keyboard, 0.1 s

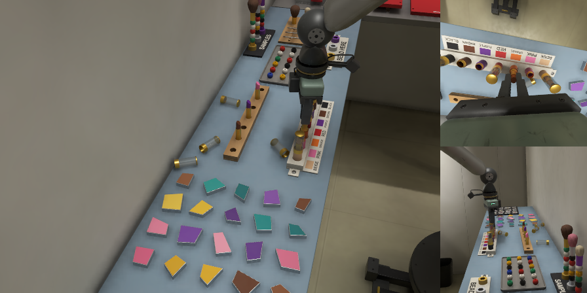R 181 613 832, -1 100 0, -6 0 -100, 11. Base. Camera 689, -2 64 77, 100 3 0

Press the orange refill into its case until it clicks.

> f5
